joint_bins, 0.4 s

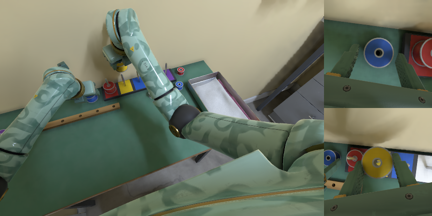R joints 50 -17 -14 84 135 121 139, 621 -29 146, 47 16 -87, 32 -95 0, 48. L joints 51 22 -49 88 55 -95 68, 610 139 37, 50 -5 -87, -10 -100 0, 63. Torso joints 302. Base. Head -20 57. Camera 146 -24 523, 51 -19 -84, -35 -94 0

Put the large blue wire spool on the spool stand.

132 129 122 122 135 124 135 87 128 126 127 120 124 136 123 146 128 128 128 128 128 128
